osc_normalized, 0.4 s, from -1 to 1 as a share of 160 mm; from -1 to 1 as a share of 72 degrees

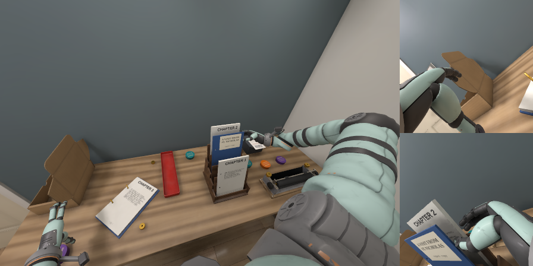R 386 -519 240, 33 94 -9, 92 -34 -20, 21, tips 12 23 104, 20 56 105, 5 56 105. L 501 185 100, 64 -6 -77, -76 7 -64, 81, tips 13 25 95, 18 -104 95, 3 -104 96. Base. Camera 108 -54 644, 62 -49 -61, -59 -81 5

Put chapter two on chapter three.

[-0.013, 0.095, 0.012, 0.000, 0.000, 0.000, 0.48, 0.000, 0.000, 0.000, 0.000, 0.000, 0.000, 0.000, 0.000, 0.000, 0.000, 0.000, 0.000, 0.000, 0.000, 0.000, -1.00, 0.000, 0.000, 0.000, 0.000, 0.000, 0.000, 0.000, 0.000, 0.000, 0.000, 0.000, 0.000]
